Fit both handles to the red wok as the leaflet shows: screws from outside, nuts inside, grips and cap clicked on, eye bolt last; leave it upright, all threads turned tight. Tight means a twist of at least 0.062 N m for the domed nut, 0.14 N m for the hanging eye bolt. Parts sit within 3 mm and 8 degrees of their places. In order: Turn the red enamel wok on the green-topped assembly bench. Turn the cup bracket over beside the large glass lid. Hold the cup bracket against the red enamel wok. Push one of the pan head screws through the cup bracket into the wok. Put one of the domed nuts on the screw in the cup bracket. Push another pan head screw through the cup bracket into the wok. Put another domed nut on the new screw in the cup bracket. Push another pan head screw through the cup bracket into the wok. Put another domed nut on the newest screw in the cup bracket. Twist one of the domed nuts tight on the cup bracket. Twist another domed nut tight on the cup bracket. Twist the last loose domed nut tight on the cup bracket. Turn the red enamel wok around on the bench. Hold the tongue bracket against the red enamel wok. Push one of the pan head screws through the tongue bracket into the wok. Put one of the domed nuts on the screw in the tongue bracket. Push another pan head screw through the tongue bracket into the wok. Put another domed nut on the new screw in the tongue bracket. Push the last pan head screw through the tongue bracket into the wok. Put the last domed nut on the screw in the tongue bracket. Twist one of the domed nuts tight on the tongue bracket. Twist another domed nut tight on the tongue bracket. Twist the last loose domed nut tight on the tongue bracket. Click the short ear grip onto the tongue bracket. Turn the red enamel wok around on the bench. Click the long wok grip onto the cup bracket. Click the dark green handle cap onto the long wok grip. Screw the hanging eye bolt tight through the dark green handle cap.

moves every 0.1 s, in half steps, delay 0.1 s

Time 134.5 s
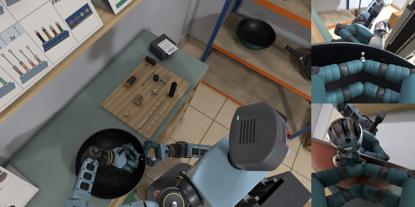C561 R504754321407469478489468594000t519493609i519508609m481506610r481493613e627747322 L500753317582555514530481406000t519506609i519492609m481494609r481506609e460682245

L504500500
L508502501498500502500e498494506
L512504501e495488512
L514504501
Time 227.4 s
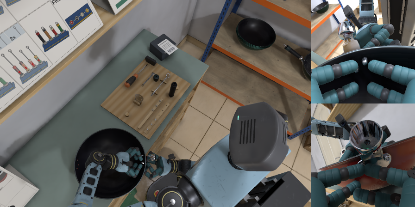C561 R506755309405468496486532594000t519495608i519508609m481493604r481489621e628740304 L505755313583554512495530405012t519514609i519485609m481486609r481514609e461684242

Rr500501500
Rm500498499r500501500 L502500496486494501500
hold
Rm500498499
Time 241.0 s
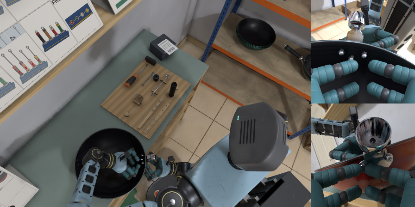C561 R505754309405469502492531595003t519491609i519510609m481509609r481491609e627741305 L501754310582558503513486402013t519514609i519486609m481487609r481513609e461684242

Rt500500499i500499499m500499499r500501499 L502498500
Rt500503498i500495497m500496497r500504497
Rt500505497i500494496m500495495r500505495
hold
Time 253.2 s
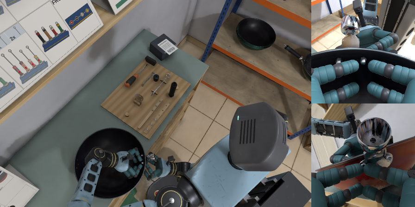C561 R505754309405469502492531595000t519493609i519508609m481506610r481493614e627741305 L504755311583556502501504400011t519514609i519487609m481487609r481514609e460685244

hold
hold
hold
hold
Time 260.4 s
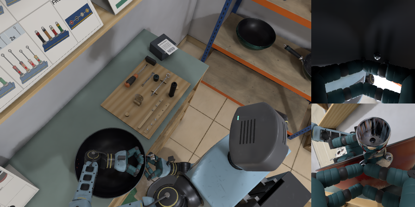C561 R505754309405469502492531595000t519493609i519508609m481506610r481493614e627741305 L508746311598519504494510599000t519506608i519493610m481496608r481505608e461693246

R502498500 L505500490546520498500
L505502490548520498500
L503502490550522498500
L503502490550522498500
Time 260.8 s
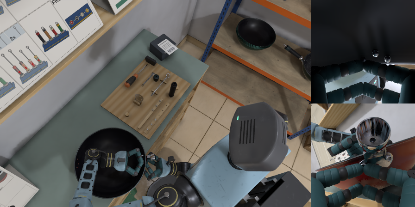C561 R505754309405469502492531595000t519493609i519508609m481506610r481493614e627741305 L508745310598518498505486599000t519506608i519493610m481496608r481505608e461694247

L503504490550524498500t500483485i500524465
L503504490550524498500
L503504492548524498500t500485486i500522474
L503504492548522498500e497500514
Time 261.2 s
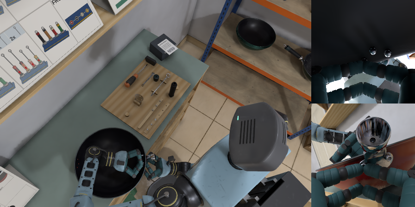C561 R505754309405469502492532595000t519493609i519508609m481506610r481493614e627741305 L508746308598518491516459590000t519504606i519496607m481496608r481505608e461696249

L502504494548522500500
L502504494550522500500t500487488i500521477m500520477r500480477
L502504494548522500500t500488490i500519480m500519480r500481480
L502502496534518501500t500490492i500517483m500516483r500484483
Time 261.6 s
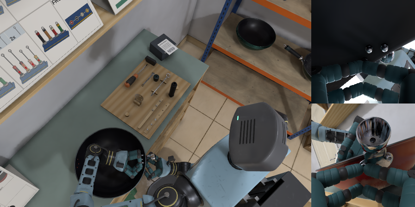C561 R505754309405469502492532595000t519493609i519508609m481506610r481493614e628741305 L507747307596522483527434570000t519504606i519495608m481496608r481505608e460696251

Lt500493494i500513487m500513487r500487487
Lt500495496i500511490m500511490r500489490
Lt500496498i500509493m500508493r500492493
Lt500497499i500507495m500506495r500494495
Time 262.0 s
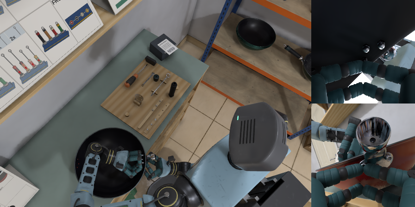C561 R505754309405469502492532595000t519493609i519508609m481506610r481493614e628741305 L507747306595524480531427561000t519504606i519494608m481495608r481505608e460696251

L504500500500500500500t500499500i500504497m500504497r500496497
Lt500498500i500506496m500505497r500495497
Lt500497499m500506496r500494496
Lt500498500i500506496m500505497r500495497
Lt500503501i500501498m500500499r500500499
Lt500508502i500495500m500494500r500506500
Lt500509502i500493500m500492500r500508500
Lt500508502
hold
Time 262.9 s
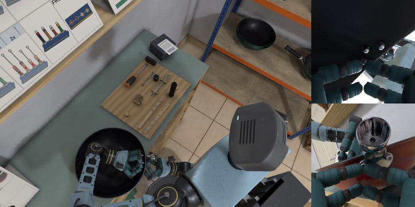C561 R505754309405469502492532595000t519493609i519508609m481506610r481493614e627741305 L507748306595524480531427560004t519511609i519490609m481490609r481510609e460696251

Lt500501500i500498500
hold
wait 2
L502494502478488498500
L501490508438466497500
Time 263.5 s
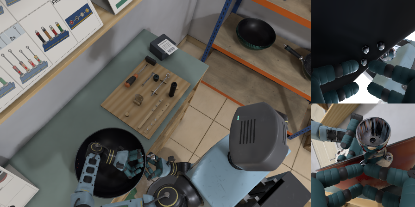C561 R505754309405469502492532595000t519493609i519508609m481506610r481493614e627741305 L507748306595524480531427561012t519514609i519486609m481486609r481514609e460696252

L501488512398446498500
L503488518373436502500
L502490520363436505500
L502496522361438507500
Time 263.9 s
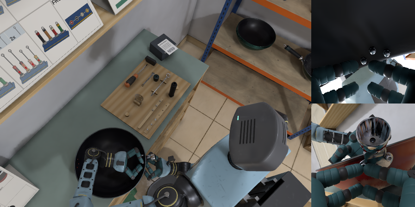C561 R505754309405469502492532595000t519493609i519508609m481506610r481493614e627741305 L507746309598517496509469595012t519514609i519486609m481486609r481514609e461695248

L500500522359438501500
L498504522360434493500
L496508520363430487500
L493512515365426487500
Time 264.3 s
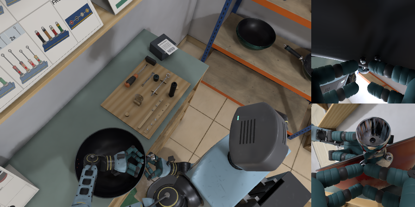C561 R505754309405469502492532595000t519493609i519508609m481506610r481493614e627741305 L507746313597521513480536591012t519514609i519486609m481486609r481514609e461691242

L493516511364428489500
L491518509364434491500
L494518505364438491500
L494520502362442491500
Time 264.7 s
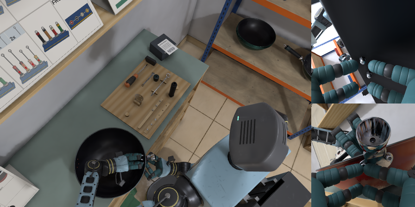C561 R505754309405469502492531595000t519493609i519508609m481506610r481493614e627741305 L505749315588535531458589519012t519514609i519486609m481486609r481514609e463688236

L494520496360444489500
L495520492359448485500e488496523
L497518488357450482500
L499516484357448480500
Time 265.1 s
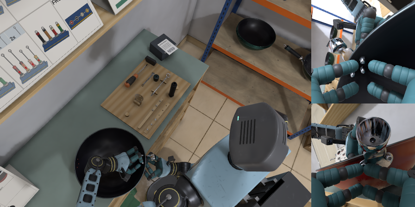C561 R505754309405469502492531595000t519493609i519508609m481506610r481493614e627741305 L504753314583550523471575441012t519514609i519486609m481486609r481514609e463686235

L502512480359444487500
L504508476358440494500
L504502480382450500500
L503500486423468504500
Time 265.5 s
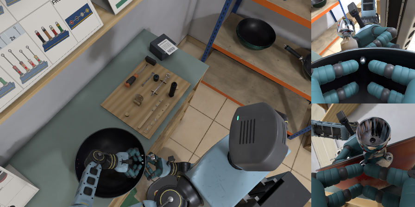C561 R505754309405469502492532595000t519493609i519508609m481506610r481493614e627741305 L504755311583555508497520402012t519514609i519486609m481486609r481514609e461686241

hold
hold
hold
hold
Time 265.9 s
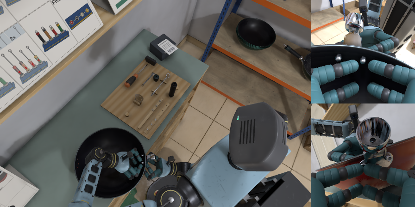C561 R505754309405469502492532595000t519493609i519508609m481506610r481493614e627741305 L504755310582558501511486402012t519514609i519486609m481486609r481514609e461686242

L502498500498502498500t500495500i500505500m500505500r500495500
L504498500494504498500
Lt500495500i500505500
L502498502496504500500t500495500i500505500m500505500r500495500
L502498500t500495500i500505500m500505500r500495500
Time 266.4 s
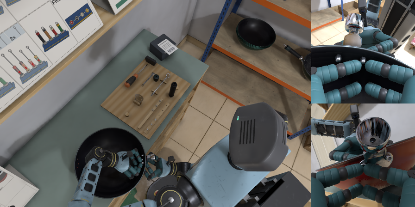C561 R505754309405469502492532595000t519493609i519508609m481506610r481493614e627741305 L504755310582557499510485402004t519510609i519490609m481490609r481510609e460686244

Lt500496500m500505500
Lt500498498i500503497m500502498r500498498
L504500500t500491491i500514487m500512488r500488488
Lt500486484i500521475m500520477r500480477
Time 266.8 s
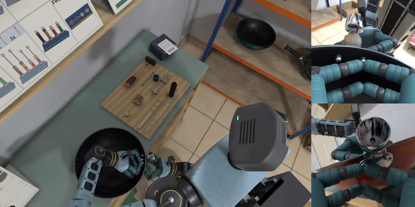C561 R505754309405469502492532595000t519493609i519508609m481506610r481493614e627741305 L504755310582557497508483402000t519507610i519493610m481494609r481507609e460686244

L504500500502500500500t500484482i500524470m500522473r500478473
L504500502516506499500t500487487i500521476m500520477r500480477
L504500504530512498500t500486488i500521476m500520477r500479477
L504500506540516497500i500522475m500521476
